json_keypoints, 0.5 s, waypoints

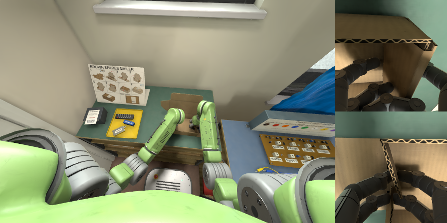R 464 -162 28, 5 0 -100, -1 100 0, 0, tips 18 1 144, 18 15 141, -18 7 138, -18 -7 139. L 479 34 40, 34 15 -93, -2 99 16, 34, tips 19 27 143, 18 -24 145, -18 -3 137, -18 -22 97. Base. Head 6 57. Camera 101 6 767, 54 5 -84, 10 -99 0
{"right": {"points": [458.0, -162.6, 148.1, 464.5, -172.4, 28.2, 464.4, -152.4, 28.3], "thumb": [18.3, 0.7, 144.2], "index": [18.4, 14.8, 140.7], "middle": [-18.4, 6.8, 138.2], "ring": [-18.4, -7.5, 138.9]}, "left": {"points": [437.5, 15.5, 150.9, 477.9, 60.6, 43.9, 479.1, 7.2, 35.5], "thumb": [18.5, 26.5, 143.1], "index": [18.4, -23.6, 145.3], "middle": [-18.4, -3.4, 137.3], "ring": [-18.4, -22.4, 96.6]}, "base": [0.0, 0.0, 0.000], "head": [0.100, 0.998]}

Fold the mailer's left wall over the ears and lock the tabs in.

{"right": {"points": [457.8, -162.3, 146.4, 464.3, -172.1, 26.6, 464.2, -152.1, 26.6], "thumb": [18.4, 9.6, 139.3], "index": [18.4, 2.5, 134.5], "middle": [-18.4, -2.8, 133.3], "ring": [-18.4, 3.0, 133.7]}, "left": {"points": [438.4, 16.2, 151.0, 478.5, 53.7, 42.5, 479.6, 15.1, 36.6], "thumb": [18.6, 20.7, 141.7], "index": [18.4, -23.2, 145.2], "middle": [-18.4, 2.7, 134.3], "ring": [-18.4, -20.4, 100.6]}, "head": [0.099, 0.998]}
